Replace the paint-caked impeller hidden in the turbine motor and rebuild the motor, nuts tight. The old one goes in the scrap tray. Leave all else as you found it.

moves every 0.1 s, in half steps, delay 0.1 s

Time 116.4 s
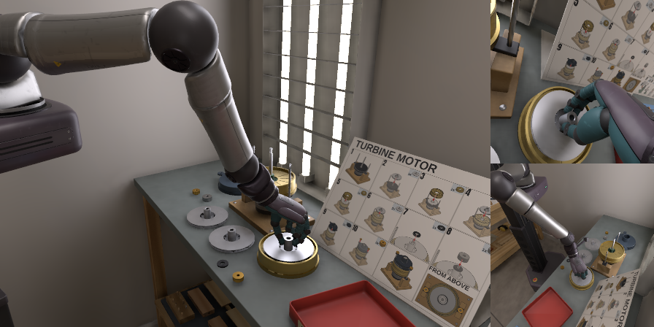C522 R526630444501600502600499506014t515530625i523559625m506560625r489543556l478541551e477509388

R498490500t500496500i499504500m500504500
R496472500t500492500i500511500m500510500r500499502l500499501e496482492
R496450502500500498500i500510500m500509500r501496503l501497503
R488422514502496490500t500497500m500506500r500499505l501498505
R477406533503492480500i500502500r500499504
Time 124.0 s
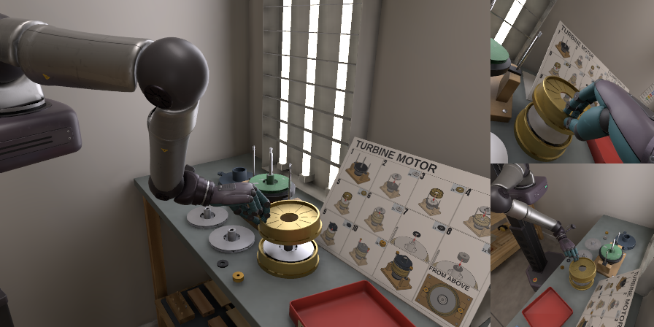C522 R507614443554584505584446507000t515539624i524553625m506555625r490542556l478542551e473520380

hold
hold
R498516494500500506500
R500534490500500514500
R500546490500500516500
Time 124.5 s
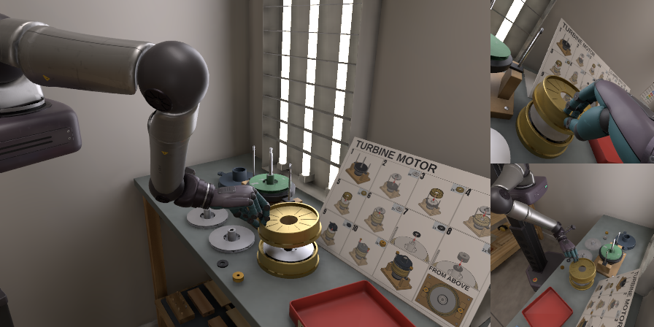C522 R507617442552585505585447506000t515539624i524553625m506555625r490542556l478542551e474521380

R500542494500500514500
R500534498
R498528500
R498518500
hold
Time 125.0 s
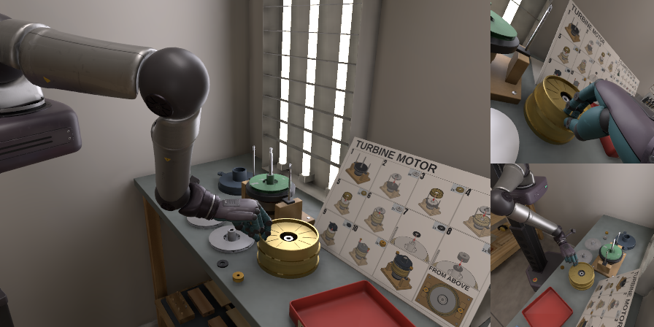C522 R507626441545589505589454506000t515539624i524553625m506555625r490542556l478542551e474524381

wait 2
R498496500502500500500t507534482i495481491m499483490r500501500
Rt502512496i498493498m500494497r500501500
R498494500t500499500i500501500m500501500r500499500
R498492500t500497500i502503500m499503500r500499500
R498474500t500496499i501505499m499505499e498484490
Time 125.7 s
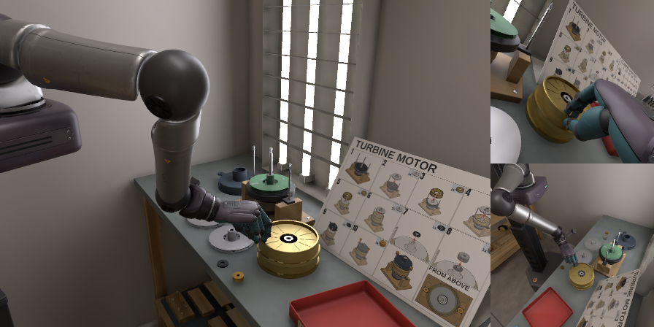C522 R507626441545589505589455506002t515538624i524554626m506555625r490543556l478542551e473524381

R498452502498498500500t500485500i501517500m500516500r500499504l500498504e498464486
R500422510498496506500t501484500i499515500m501514500l500499503
R505402524496494514500t500489501i499511500m501509501r500499507l501498506
R511394548493492522500t500497500i499502500
R516394573493490528500t500501500r500500504l500500503e501372534
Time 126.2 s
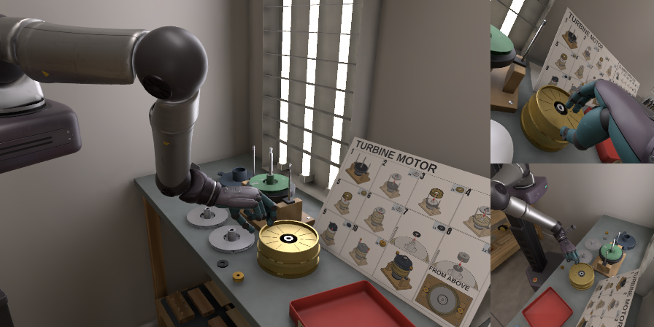C522 R508615443543590505590457508034t515522624i524570625m506571625r490541561l478540554e474514379

R517402593493490530500r500500502l500500502e500380552
R519410603493490530500r500500502l500500502e498388564
R519416609491488530500l501499502e498400580
R521422613491488530500e493408586
R522428619493488530500r500500501e491420590
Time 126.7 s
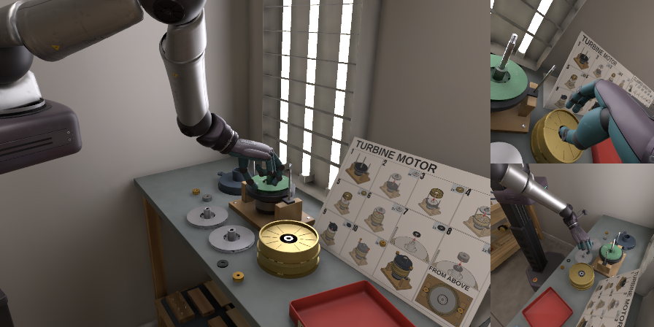C522 R511596460523597502596477516032t515523624i524570626m506570626r490540565l478539559e474490390

R522434621493488532500e491440592
R524440625493490530500e495462590
R524448625493490530500e501488586
R520466617495490528500
R517490601495490524500
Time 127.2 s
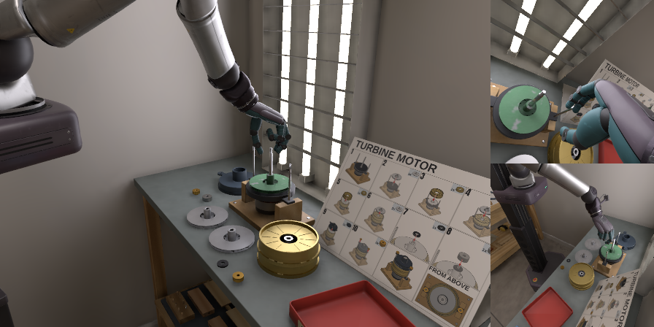C522 R516583485502600497597499525032t515523624i524570626m506570626r490540566l479539559e473478409

R510528566497494518500
R505564536498496510500
R502598510
R498616502
R498612498e517576525
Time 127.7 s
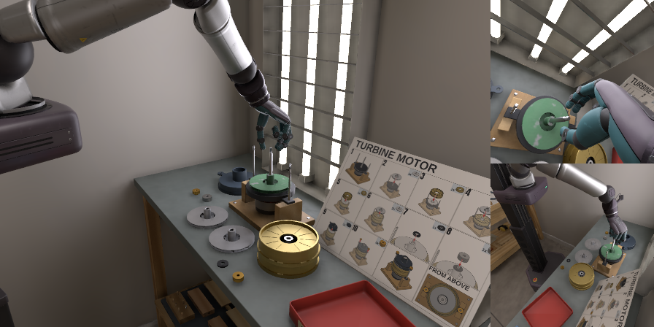C522 R518590499489599494595512529032t515523624i524570626m506570626r490540566l479539559e476487420

R496596500
R498570498
R496550498
R498528498
hold
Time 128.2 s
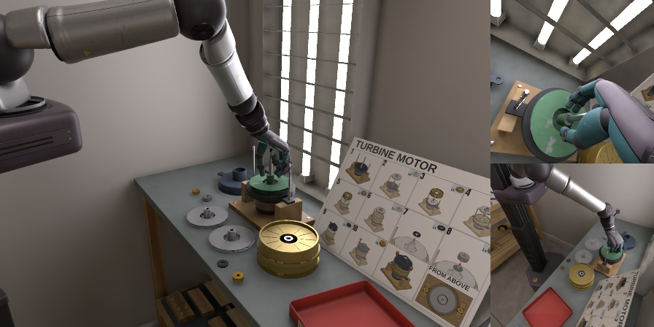C522 R518608499489599494595512529032t515523624i524570626m506570626r490540566l479539559e479500424

hold
hold
hold
Rt500504501i500494500m500494500
hold
Rt500505500i500494500m500494500
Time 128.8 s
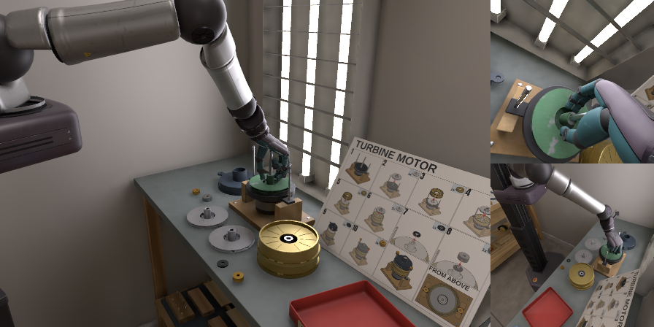C522 R518611499490599494595512529031t515523624i524569626m506570626r490540566l479539559e479501425

Rt500506500i500494500m500494500
Rt500506500i500494500m500494500
Rt500505500i500494500m500494500
Rt500500499i500493499m500499499
Rt500506498i499497499m500496498r500500499
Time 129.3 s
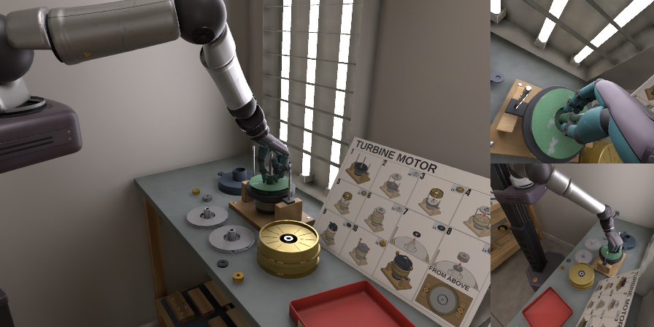C522 R518611499490599494595512529016t515529625i524560626m506561626r490540566l479539559e479501425

Rt501512497i499496498m500494497r500500497l500501498
Rl501500497
R498484498r500500497
R498462500i499495498r500500497l501500498
R498428500t501510497r500500497l500500498
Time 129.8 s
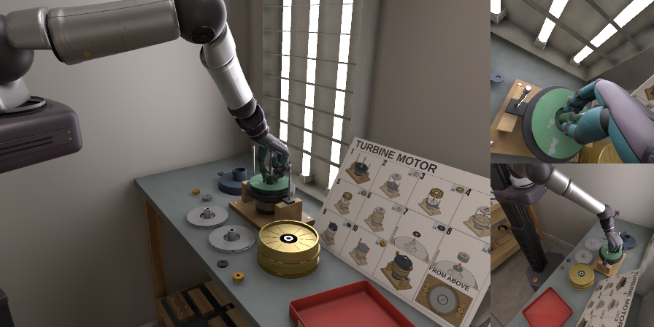C522 R518610499490599494595512529015t515531625i524560626m507561626r490540563l479539557e479501425

R498394500r500500497l500500498
R498370498r500500497l500500498e485424470
R498356500t501512497l500501498
R500364492500502502500t501513496i499495498m499493497r500501497l500501498
R503382480500504500500t502514496i498494498l500501498
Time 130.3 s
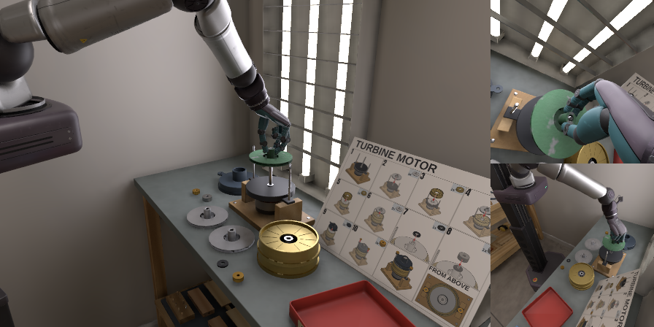C522 R518590499490599494595511529014t515531625i524559625m507561626r490540559l479540554e476487420

R509416452500508500500
R519454417500512498500i498493498r500501499l500501499
R528490387500516498500t501513496l500501499
R532516369502518496500e488488420
R534530365502518496500r499501499e490500420
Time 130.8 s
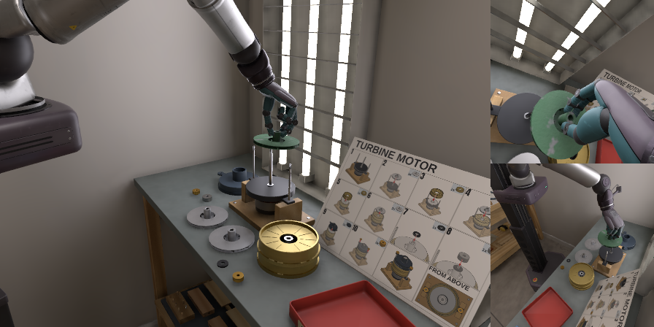C522 R522574485491599495597510522014t516531624i524560625m506561626r490542557l478541551e472476409

R534542365502518496500
R532548365500518498500
R532552367500518496500
R532554369500518496500
R532556371500518496500e494528438
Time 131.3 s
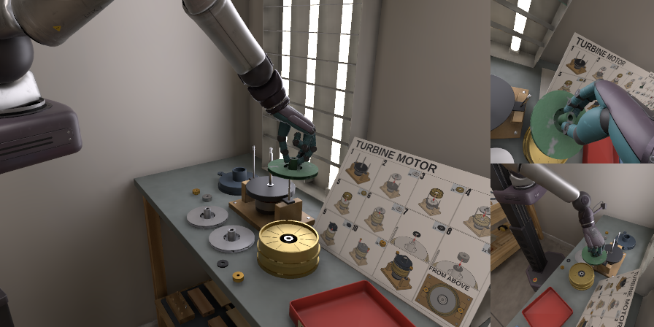C522 R530584457493600497599508509014t516531624i524560625m506561626r489542556l478541551e470476394

R530560371500518496500e496536438
R530562371500518496500e496540440
R530562371502518496500e494542442
R530562373502520496500e494546444
R530564375502518494500e494550446
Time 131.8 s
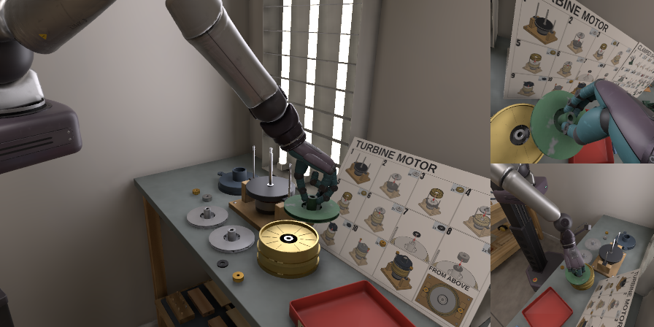C522 R537597431495600499600505496014t516531624i524560625m506561626r489542556l478541551e469483381

R530564375500518494500t500513496e494552450
R530566375500518494500e493560452
R530568375500518496500e491560456
R530568375500518496500e491562460
R530570377500518496500e493568466
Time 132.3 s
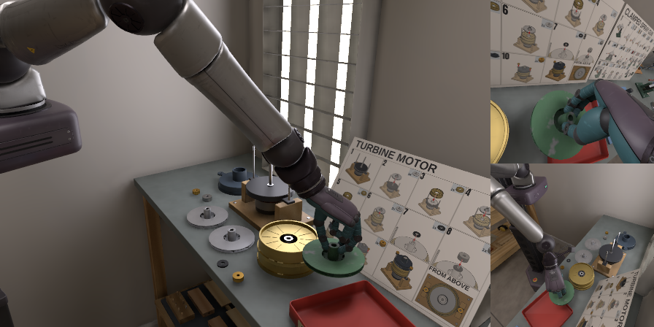C522 R544611404498600500598502483014t515531624i524560625m506561626r489542556l478541551e467494371

R528568385500518496500
R523566397500516496500
R516550422500512496500
R509528454500508496500
R503510482
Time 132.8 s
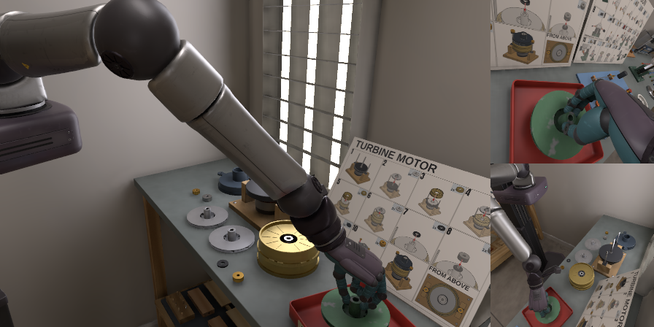C522 R550624383500600501596500472014t515531624i524560625m506561626r489542556l478541551e466507365

hold
hold
hold
R500512502498500502500
R500528502498500506500
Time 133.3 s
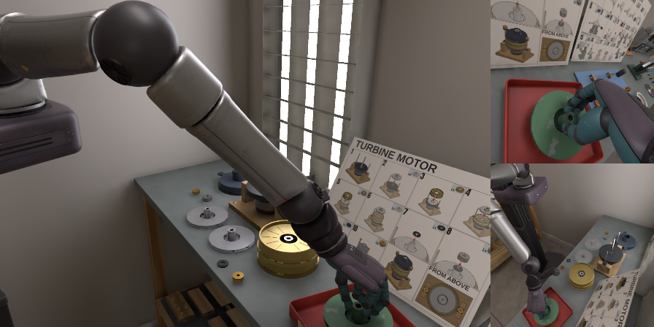C522 R550625382501600501596499471014t515531624i524560625m506561626r489542556l478541551e466509365

R500540502
R500540502
R498534500e502538502
R498526500e500532500
R498516500
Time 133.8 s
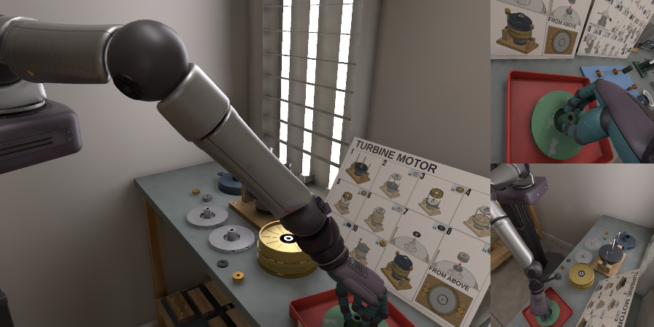C522 R550633382498600500596502471014t515531624i524560625m506561626r489542556l478541551e468514368

R498506500
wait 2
Rt500510498i499495499m500495498
R498496500t500503499i500498499m500498499
Rt500499500i500501500m500501500
R498490500t500497500i500503500m500503500
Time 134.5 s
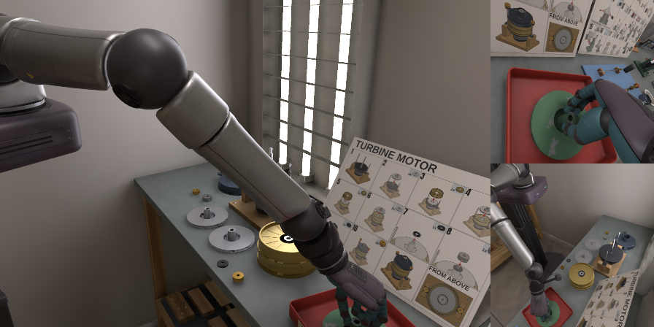C522 R550635382498600500596502471015t515531625i524560626m506561626r489542556l478541551e468517368

R498474500t500495500i500505500m500505500
R496452504498498500500t500491500i500511500m500510500r500500503l500500503
R483432519500494500500t500495500i500508500m500507500r500499504l500499503
R469424541500488500500r500498507l501498506
R450432568500484500500e483436481
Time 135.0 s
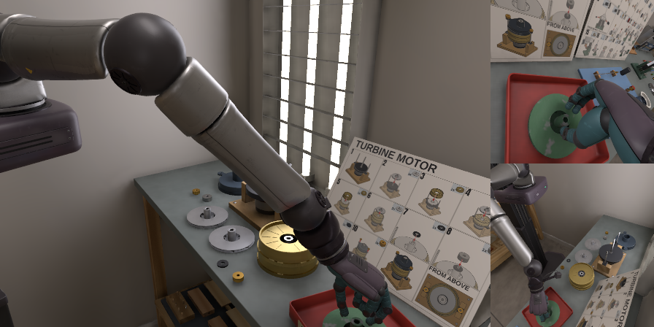C522 R550628383498600499596502472032t514523625i524569626m506570626r490542559l478541553e467511367

R435446590500480500500r500500504l500500503e481448481
R425464606502478500500r500500502l500500502e484466486
R421474610502478500500r500500502l500500502e490478492
R418484614502478500500l501499502e498490500
R418490614502478500500e504498506
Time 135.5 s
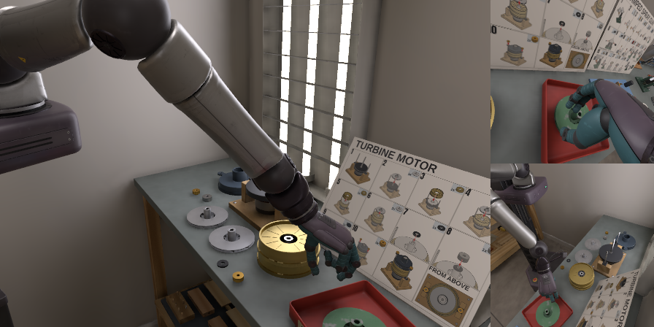C522 R538618400499600499599501485033t514523625i524570626m506571626r490541565l478540558e464501364

R418496614500478500500r500500501e510506512
R420498614500480500500e513514516
R418502614500480500500e517520523
R418502614502480500500e519522525
R418506614502478500500e525526537
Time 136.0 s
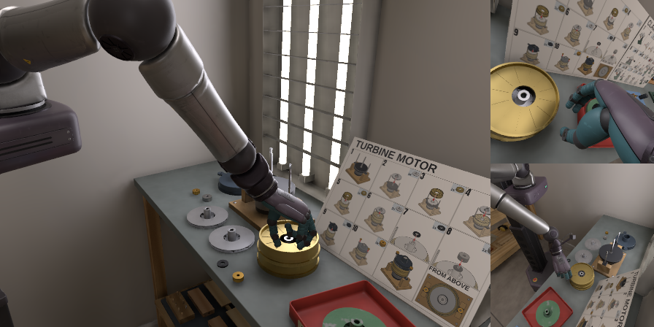C522 R521617424499600499600501500033t514523625i524570626m506571626r490540566l479539560e466502366

R418506614502478500500e527528541
R418510614502478500500e530530551
R418510614500478500500e530534553
R418510614500478500500e532536565
R420512614500478498500e532540571
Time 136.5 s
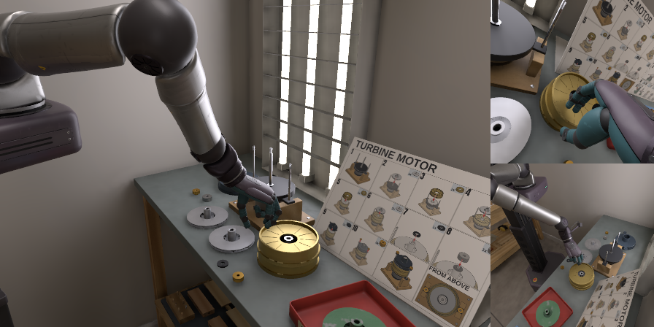C522 R505619448499600500599501516033t514523625i524570626m506571626r490540566l479539560e471508375

R418512614502478498500e530540577
R421514612502478498500e526546579
R419516612502480500500e523546587
R419518612500480500500e519548595
R419520612500478500500e515546599
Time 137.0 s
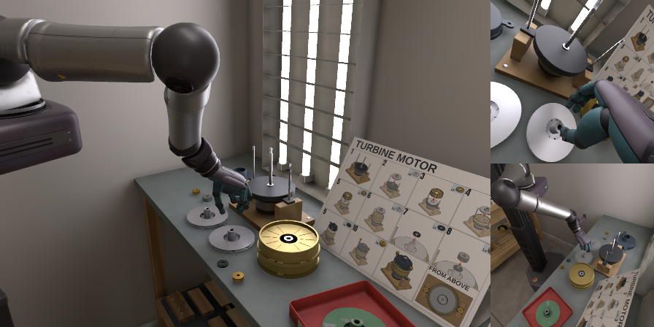C522 R488622472500600501595500531033t514523625i524570626m506571626r490540566l479539560e478517391

R421520610500478500500e509546598
R429522598502480500500
R437520582502484500500
R458514553
R477506527
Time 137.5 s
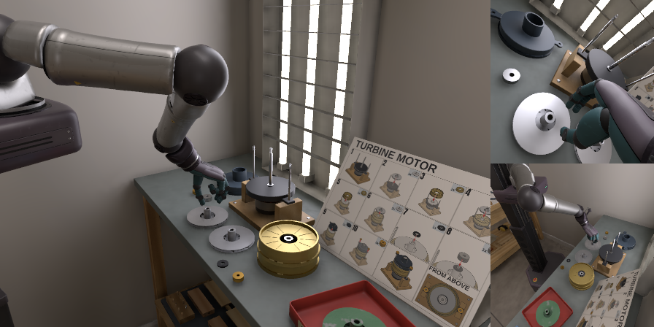C522 R473626493499600501589500545033t514523625i524570626m506571626r490540566l479539560e479526411

hold
hold
hold
R502516498
R502530500e496524502
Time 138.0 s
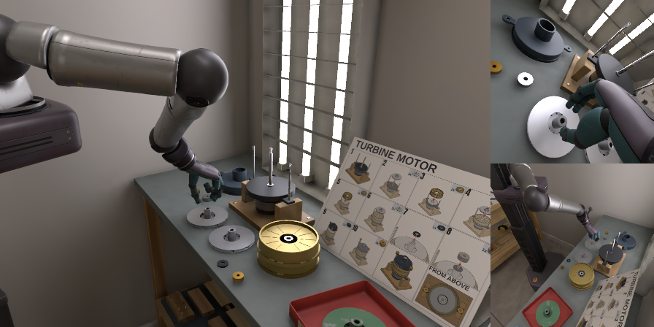C522 R470627497499600501589500546033t514523625i524570626m506571626r490540566l479539560e479527414

R502540500e494532504
R500540500e494532504
R500534498e494528504
R498530498
hold
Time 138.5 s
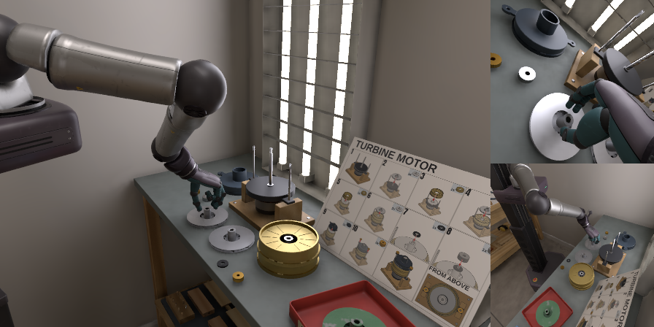C522 R471634497499600501589500546033t514523625i524570626m506571626r490540566l479539560e478532415

hold
hold
hold
Rt501506500i500494500m500494500
hold
Rt500506500i500494500m500494500
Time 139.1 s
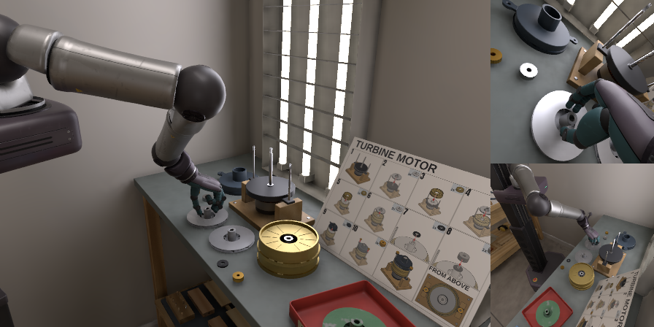C522 R471637497499600501589500546031t515524625i524569626m506570626r490540566l479539560e478534415

Rt500505500i500494500m500494500
Rt500505500i500494500m500494500
Rt500505500i500494500m500494500
Rt500499500i500494500m500499499
Rt500504499i500498499m500496498
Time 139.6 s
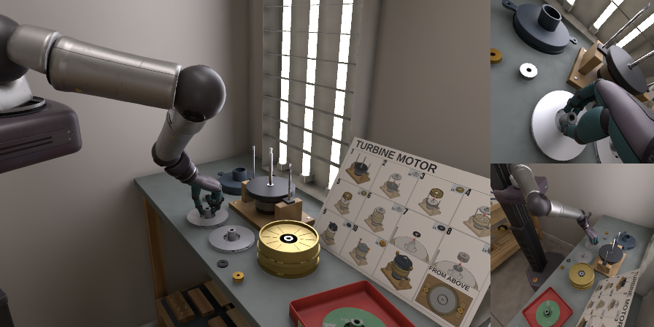C522 R471637497499600501589500546016t515530625i524560626m506562627r490540566l479539560e478534415

Rt501510497i499497498m500494497r500500499l500500499
Rt501516496i499496498m500493497r500500497l501500497
R500496500t501513497i499497499m500494498
R500478500t500511497r500500497
R500454500i499496499r500500497l501500497
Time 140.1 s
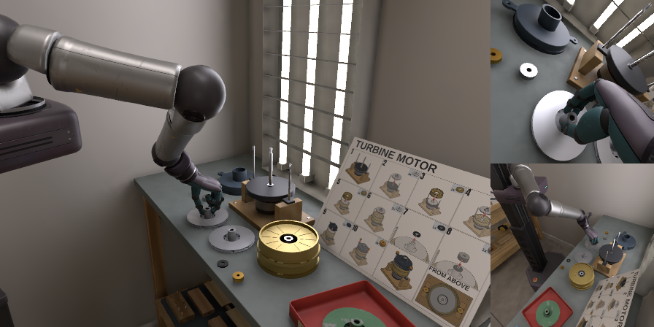C522 R471637497499600501589500546014t516531625i524558625m506562626r490540564l479539557e478534415

R502420498500502500500m500493497e510446488
R504392498500504500500r500500497e510432484
R510374498500506500500t500511497r500501497l500500498e511416478
R516368498500508500500t500512496i499495498m499492497l500500498e507410482
R526368501500508500500t500514496i499494498r500501497l500501498
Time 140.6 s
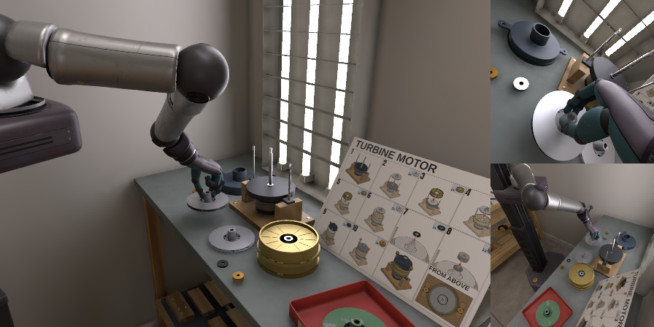C522 R472620497499600501590500544014t515531625i524559626m507562626r490540560l479539554e480523413

R534370501500508500500m499491497e499406478
R548374501500508500500m500491496r500501498l500501499e495414470
R558378502500508500500t501514496l500501499e491420468
R572386502500508500500r500501499e489426470
R586396503500508500500e487434476
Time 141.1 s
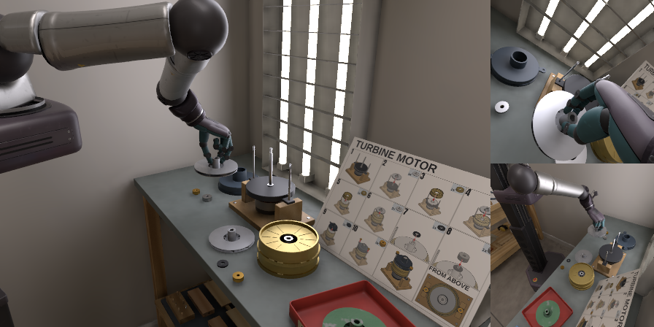C522 R479596498500600501592500540013t515531625i524558625m506561626r490542557l479540552e480504407

R600412503500508500500e489450478
R612428503500508500500e490464486
R620450504500508500500e496484496
R624472504500508500500e500500502
R610498503500508498500e506520512
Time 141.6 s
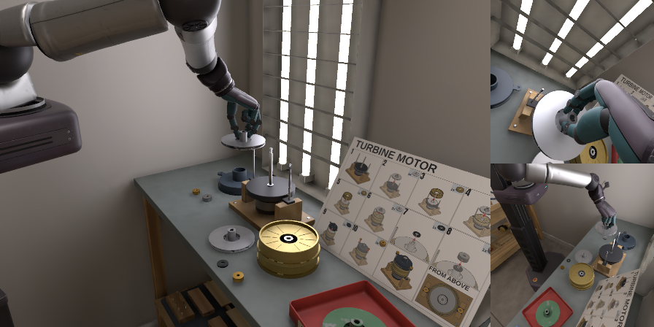C522 R499577498499600501594500534013t516531625i524558625m506561626r490542556l478541551e478494403

R586518503500508498500e508528516
R552522502e506522514
R524514501
hold
hold
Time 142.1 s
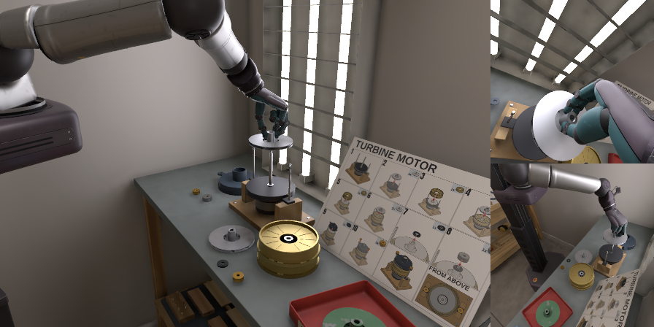C522 R518578499500600501596500529013t516531625i524558625m506561626r490542556l478541551e479498405

hold
R496510500500500498500
R496524502498500496500
R496532502
R496536500
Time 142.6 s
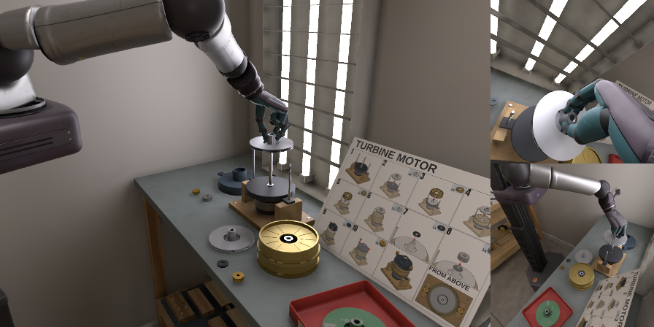C522 R518581499501600500596499529013t516531625i524558625m506561626r490542556l478541551e479498406

R498548500498500502500
R498564500496500508500e507544518
R500584500494500512500e507556522
R500598500494500514500e507566528
R500600500494500514500e503560528
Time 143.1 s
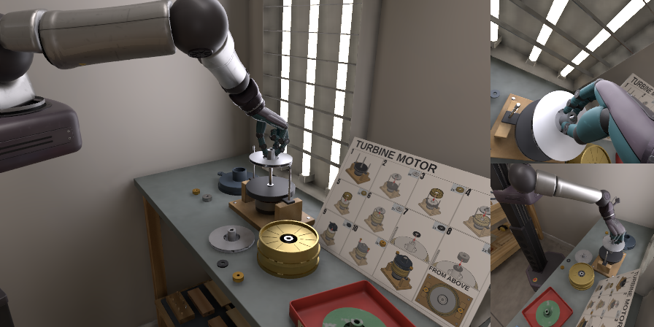C522 R518594500497600497596504529013t516531625i524558625m506561626r490542556l478541551e480505409

R500592500494500514500t499515495i499496498m500492497r499501499l500501500
R500570500
R498546498
R498524498500500502500t499513496i499497499m499493497
Rt499511497i500499500m499494498
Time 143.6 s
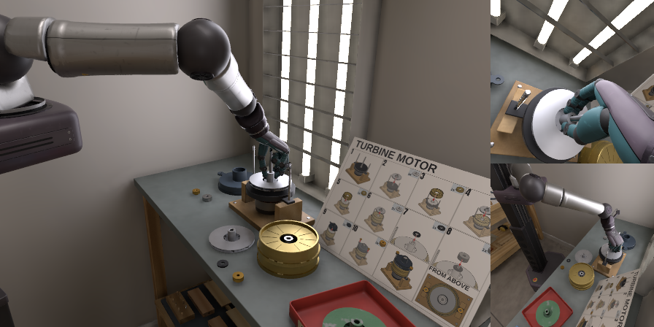C522 R518609500490599494595511529013t515531625i524557625m507561626r489543556l478542551e480515414

hold
Ri500498500
Rm500494498
hold
Rt499506499i500499500m500497499
Rt500501500i500500499m500499500
Rt500498500i500502500m500502500
R498496498t500496500i500505500m500504500
R498484500t500491499i501512500m500510499r500499502l500499501
